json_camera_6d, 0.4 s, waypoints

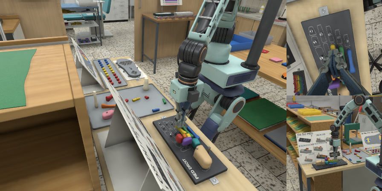R 141 105 696, -3 84 54, 91 -21 37, 0. Base. Camera 1389, 3 -83 -55
{"arm": {"position": [0.141, 0.105, 0.696], "rotation": [-0.424, -0.503, 0.753, 0.905, -0.209, 0.370], "gripper": 0.000}, "base": [0.000, 0.000, 0.000]}

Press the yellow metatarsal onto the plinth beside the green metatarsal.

{"arm": {"position": [0.137, 0.097, 0.694], "rotation": [-0.432, -0.508, 0.745, 0.901, -0.217, 0.375], "gripper": 0.000}, "base": [0.000, 0.000, 0.000]}
